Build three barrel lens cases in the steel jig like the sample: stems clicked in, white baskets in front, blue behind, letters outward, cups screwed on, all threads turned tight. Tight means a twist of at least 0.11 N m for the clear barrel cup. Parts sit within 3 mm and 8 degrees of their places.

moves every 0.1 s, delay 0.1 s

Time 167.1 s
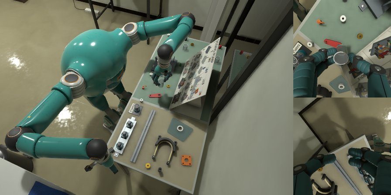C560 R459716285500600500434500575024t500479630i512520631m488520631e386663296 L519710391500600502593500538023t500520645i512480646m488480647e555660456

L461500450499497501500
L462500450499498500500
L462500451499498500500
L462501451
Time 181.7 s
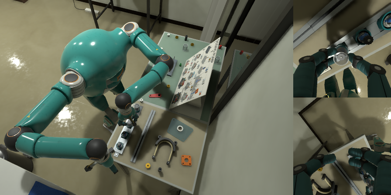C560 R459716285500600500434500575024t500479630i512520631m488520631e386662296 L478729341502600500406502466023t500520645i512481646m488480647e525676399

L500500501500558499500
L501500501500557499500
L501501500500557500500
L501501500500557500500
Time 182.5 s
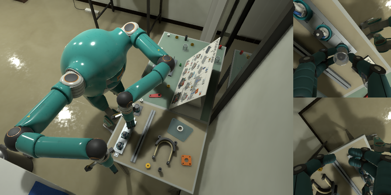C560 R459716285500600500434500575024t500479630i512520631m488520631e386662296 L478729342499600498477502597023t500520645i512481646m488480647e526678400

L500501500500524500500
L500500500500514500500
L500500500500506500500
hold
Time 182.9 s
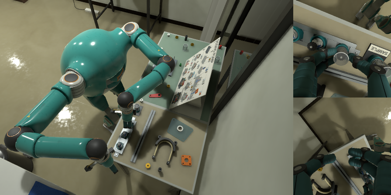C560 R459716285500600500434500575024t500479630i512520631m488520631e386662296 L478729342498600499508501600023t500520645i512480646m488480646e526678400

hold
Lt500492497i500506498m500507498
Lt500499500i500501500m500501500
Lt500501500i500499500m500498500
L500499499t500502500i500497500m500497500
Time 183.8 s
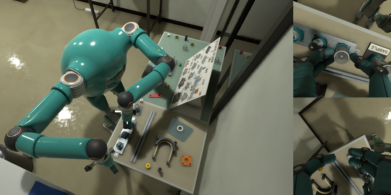C560 R459716285500600500434500575024t500479630i512520631m488520631e386662296 L478727341498600499508501600040t500529646i512472647m488472647e526677400

L508479511500497499500
L516479522500492499500
L524485534500487500500
L530493543501484500500
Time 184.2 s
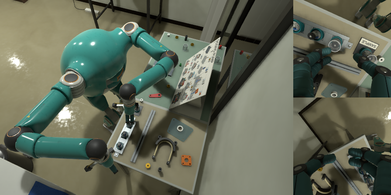C560 R459716285500600500434500575024t500479630i512520631m488520631e386662296 L484719351499600498497502600048t500533646i512468647m488468647e534673407

L532498547501482500500
L532499547501480500500
L532500547501477500500
L531501546501475500500e527497548
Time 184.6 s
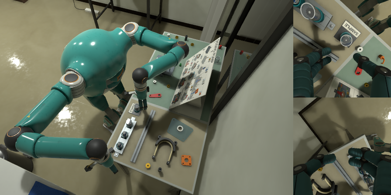C560 R459716285500600500434500575024t500479630i512520631m488520631e386662296 L498718371500600498467502594048t500533646i512468647m488468647e549674426

L530501544502475500500
L530500543502474500500
L530500542502473500500
L529500542501473500500
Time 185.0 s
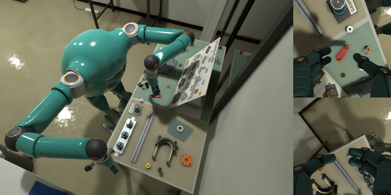C560 R459716285500600500434500575024t500479630i512520631m488520631e386663296 L511718391500600499433501574048t500533646i512468647m488468647e557673449

L528500542501472500500e506494556
L528500541502472500500e502492557
L528500540502472500500e497493556
L527500540501471500500e492494556
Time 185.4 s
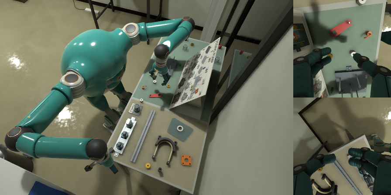C560 R459715285500600500434500575024t500479630i512520631m488520631e386663296 L523718409500600500408500540048t500533646i512468647m488468647e558670475

L527500540501471500500e488495557
L527500539501471500500e483493555
L527500539501470500500e478491553
L527500539501470500500e474489549
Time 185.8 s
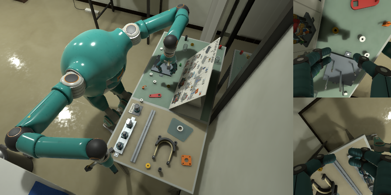C560 R459716285500600500434500575024t500479630i512520631m488520631e386663296 L535718427499600501400499495048t500533646i512468647m488468647e550667500

L527500539501470500500
L528500539501470501500
L528500539501470501500
L527500539501470500500
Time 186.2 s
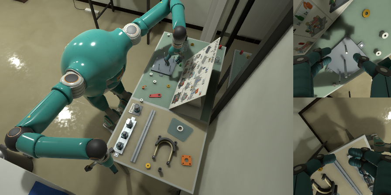C560 R459716285500600500434500575024t500479630i512520631m488520631e386663296 L547718444497600501413498451048t500533646i512468647m488468647e536662518

L527500539501470500500
L528500539501471500500
L528500539500471500500
L530500539500471500500e479495514
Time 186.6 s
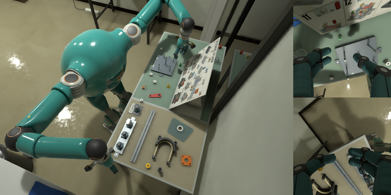C560 R459716285500600500434500575024t500479630i512520631m488520631e386663296 L559718462496600500443498418048t500533646i512468647m488468647e524658527

L532499537500472500500e487498508
L536499534501472500500e494499504
L541500529501473500500
L546500521500474500500
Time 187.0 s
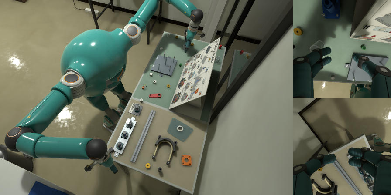C560 R459716285500600500434500575024t500479630i512520631m488520631e386663296 L574718478495600498483497402048t500533646i512468647m488468647e521658529

L549501510500474500500
L552500500501475499500
L552500488501476499500
L551501478500477499500
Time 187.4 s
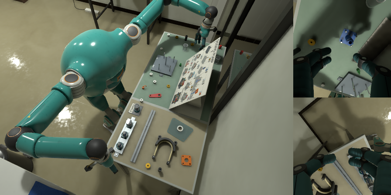C560 R459716285500600500434500575024t500479630i512520631m488520631e386663296 L596718479496600496521497402048t500533646i512468647m488468647e535663520

L550501473500479499500
L547501471500482499500e535517454
L541503473500485499500
L536506476500488499500
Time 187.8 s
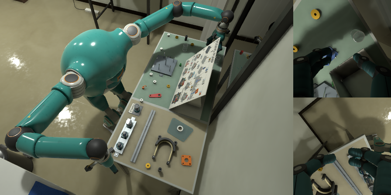C560 R459716285500600500434500575024t500479630i512520631m488520631e386663296 L617719469497600495548497412048t500533646i512468647m488468647e550671501

L526512482500491499500
L518515487500494499500
L510514493500497499500
L505511496500498499500
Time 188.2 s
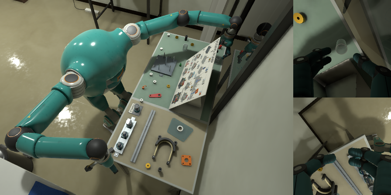C560 R459716285500600500434500575024t500479630i512520631m488520631e386663296 L625724463497600494557497418048t500533646i512468647m488468647e556675489

hold
L500501499
hold
hold
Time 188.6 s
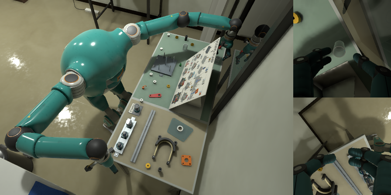C560 R459716285500600500434500575024t500479630i512520631m488520631e386663296 L625726463498600494558496418048t500533646i512468647m488468647e556676489

hold
L499505502501500500500t500495500i500505500m500505500
L498510503
L499513503t500495500i500505500m500505500
L500513502t500495500i500505500m500505500
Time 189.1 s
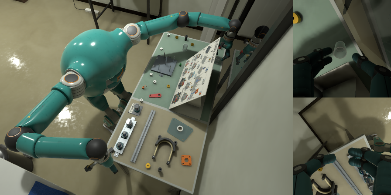C560 R459716285500600500434500575024t500479630i512520631m488520631e386663296 L625729464498600495558497418040t500529646i512472647m488472647e555677491

L500509500t500495500i500505500m500505500
L499506500t500495500i500505500m500505500
Lt500495500i500505500m500505500
Lt500495500i500505500m500505500
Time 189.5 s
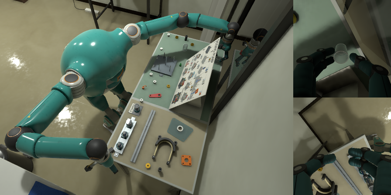C560 R459716285500600500434500575024t500479630i512520631m488520631e386663296 L625732464498600495558497418029t500524646i512477647m488477647e555678491

Lt500499500i500502500m500505500
Lt500499500m500501500
Lt500492497i500505498m500505498
Lt500486495i500510497m500509497
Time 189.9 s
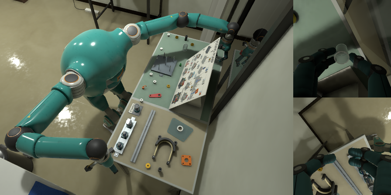C560 R459716285500600500434500575024t500479630i512520631m488520631e386663296 L625732464498600495558497418026t500523646i512479647m488480647e555678491

R501500501 L501499500t500482493i500513496m500512496
R504499506 L500492500m500512496
R508497511 L499483502501500500500i500513496
R511497515 L498472507
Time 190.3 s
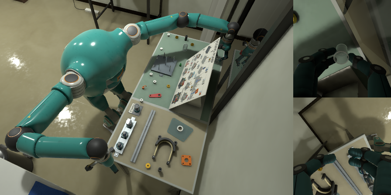C560 R460715287500600500434500575024t500479630i512520631m488520631e387663296 L625730464498600495558497418023t500520645i512479647m488481647e555677491

R512498517 L494465513501500499500
R510501513 L488462527
R505504507 L482466541501500500500
L478477550501500500500
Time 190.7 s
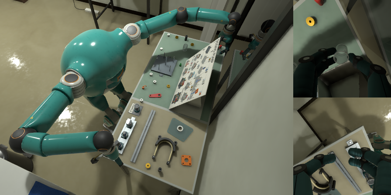C560 R465715293500600500434500575024t500479630i512520631m488520631e391663295 L621715473499600497558498418023t500520645i512479647m488481647e550670501

L476488555502500500500
R500500500 L475496555
L476500552501500500500
L479503546501500500500
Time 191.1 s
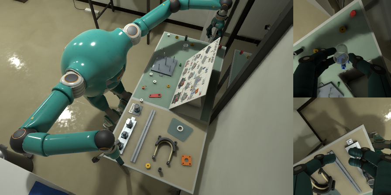C560 R465716294500600500434500575024t500479630i512520631m488520631e391663295 L610710497500600499558499418023t500520645i512479647m488481647e537664518

L482505540
L486507531
L490509524e487498511
L494509515e492501507
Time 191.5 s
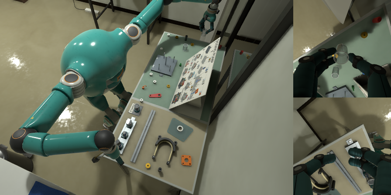C560 R465716293500600500434500575024t500479630i512520631m488520631e391663295 L602713513500600500558500418023t500520645i512479647m488481647e528661525

L497508507501500500500
hold
hold
L501500500
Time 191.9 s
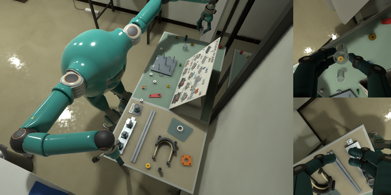C560 R465716293500600500434500575024t500479630i512520631m488520631e391663295 L601715516500600500558500418023t500520645i512479647m488481647e527661526

hold
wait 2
B500499500
B501494500
B501486501
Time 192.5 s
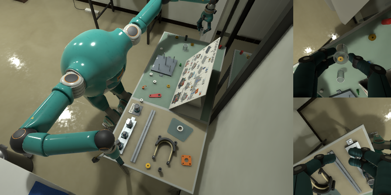C560 R465715293500600500434500575024t500479630i512520631m488520631e390663294 L601716515500600500558500418023t500520645i512479647m488481647e527661525

B501479501
Li500514495m500513495 B502474501
B503470501
B503468501
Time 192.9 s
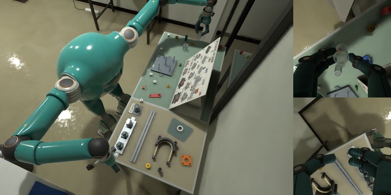C560 R459716284500600500433500575024t500479630i512520631m488520631e385663285 L595716506500600500558500419023t500520645i512480646m488481646e521661516

B503467501
Lt500488496i500512497m500510497 B502468502
Lt500490497i500510497m500508497 B502471502
B502475501
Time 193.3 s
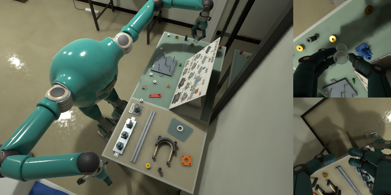C560 R453716271500600500433500574024t500479630i512520631m488520631e379663272 L587715495500600501558500419023t500521645i512480647m488481646e513661504

B502480500
B501487500
B501494501
hold
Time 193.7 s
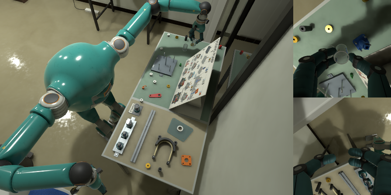C560 R450716266500600500433500574024t500479630i512520631m488520631e376663267 L584715489500600501558500419023t500521645i512480647m488481646e510661499

hold
hold
hold
hold
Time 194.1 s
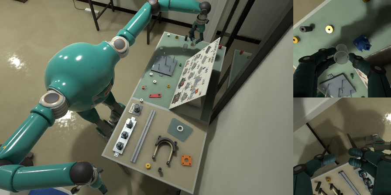C560 R450716266500600500433500574024t500479630i512520631m488520631e376663267 L584716490500600500559500419023t500521645i512480647m488481646e510661499

hold
L499494498
L496488495500499500500
L489487485500498500500
L481489473500496500500
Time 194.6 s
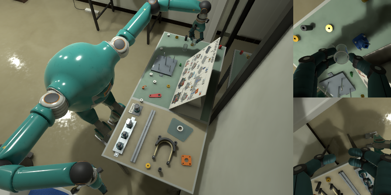C560 R450716266500600500433500574024t500479630i512520631m488520631e376663267 L583712488500600501559500420023t500521645i512480647m488481646e508660500

L473491461500494500500
L467494453499493500500
L465497451499491500500t500488496
L464498450499489501500t500486495i500512496m500510497e496500503
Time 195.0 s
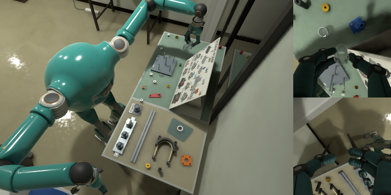C560 R450716266500600500433500574024t500479630i512520631m488520631e376663267 L571709470501600500566500425023t500521645i512480647m488481646e503657502

L464499449499489501500t500485495i500513496m500511497e502503500
L464500448499488501500t500484494i500513495m500512496e506502497
L464501449499487501500e511503494
L465501450499486501500
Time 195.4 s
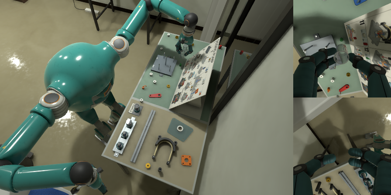C560 R450716266500600500433500574024t500479630i512520631m488520631e376663267 L556708447500600500579500438023t500520645i512480646m488481646e505658501

L465500450499486500500
L465501450499486500500
L466500450499485501500
L466500451498484501500
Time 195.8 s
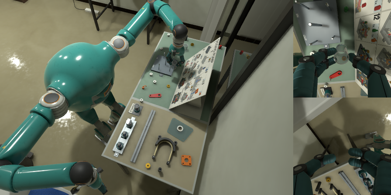C560 R450716266500600500433500574024t500479630i512520631m488520631e376663267 L541709425501600500590499456023t500520645i512480646m488481646e517661493

L466500451498484500500
L466500451499485500500
L466501451499485501500e533508447
L466500450499484500500e529505442
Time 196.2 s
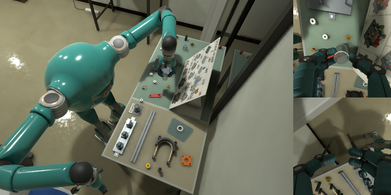C560 R450716266500600500433500574024t500479630i512520631m488520631e376663267 L526709403501600499597499478023t500520645i512480646m488481646e532666474

L466500451499484500500e523502437
L466500450499485500500e517500433
L466500450499485500500e510497433
L465500450499486501500
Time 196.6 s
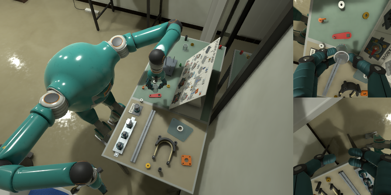C560 R450716266500600500433500574024t500479630i512520631m488520631e376663267 L511709381502600499600498500023t500520645i512480646m488481646e541666445

L465500450499486501500
L465500450499487500500
L465500449499488500500
L465501449499488500500
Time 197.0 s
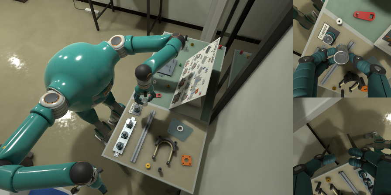C560 R450716266500600500433500574024t500479630i512520631m488520631e376663267 L496709358502600499598498521023t500520645i512480646m488481646e537664415

L466502451499490500500
L467503453499491500500
L471505458498493500500
L475507464498495500500
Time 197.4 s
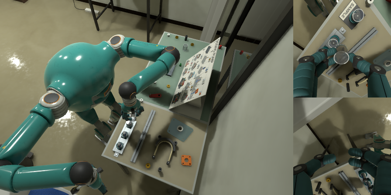C560 R450716266500600500433500574024t500479630i512520631m488520631e376663267 L481710337503600499593498535023t500520645i512480646m488481646e526662393

L481509472499496500500
L486510479499497500500
L492510487
L496509494
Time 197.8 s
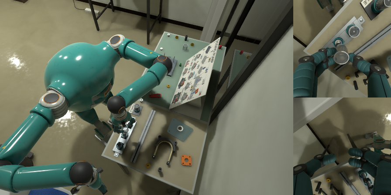C560 R450716266500600500433500574024t500479630i512520631m488520631e376663267 L474714325503600498591497541023t500520645i512480646m488481646e519664384

hold
hold
L500500500
hold
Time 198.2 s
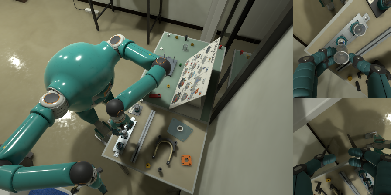C560 R450716266500600500433500574024t500479630i512520631m488520631e376663267 L473716324503600498591498540023t500520645i512480646m488481646e519665384

hold
L499504503499500500500
L498508505498500500500
L499511505497500500500
L499512504496500499500
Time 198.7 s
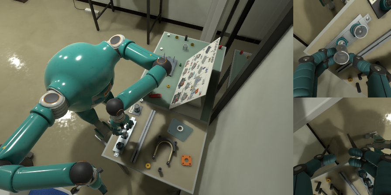C560 R450716266500600500433500574024t500479630i512520631m488520631e376663267 L473719326504600495591499540023t500520645i512480646m488481646e520666385

L499513503496500499500
L499511502497500499500
L499508501498500500500
L500506501
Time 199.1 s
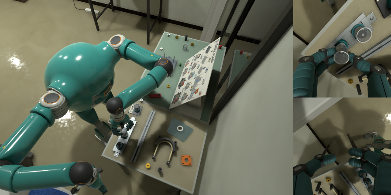C560 R450716266500600500433500574024t500479630i512520631m488520631e376663267 L472724327505599490591499541023t500520645i512480646m488481646e522669386

L500504500
Le500497501
hold
hold
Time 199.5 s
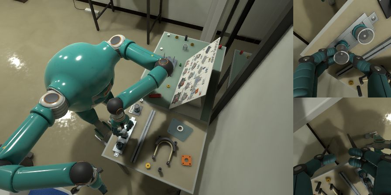C560 R450716266500600500433500574024t500479630i512520631m488520631e376663267 L472725327505599490591500541023t500520645i512480646m488481646e522668386

hold
hold
L500502500498500499500
L500505501496500498500
L500505501
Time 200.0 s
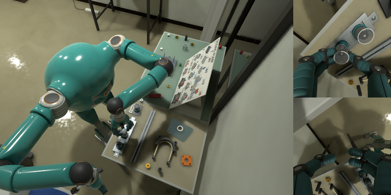C560 R450716266500600500433500574024t500479630i512520631m488520631e376663267 L472725327506599488591499540023t500520645i512480646m488481646e522668387

L500503500
hold
L499501501
L500500501502500501500
